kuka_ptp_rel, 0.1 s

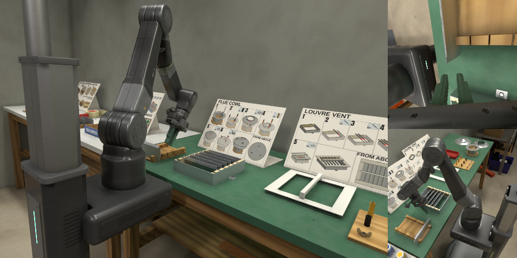R joints -20 36 100 11 75 -75, 359 86 949, -53 1 -85, 85 -2 -53, 14. Torso joints 483. Base. Camera -410 -669 1249, 76 61 -21, 63 -77 5

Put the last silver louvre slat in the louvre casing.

PTP_REL {A1 -1.60, A2 1.73, A3 -2.39, A4 1.73, A5 2.74, A6 1.04}
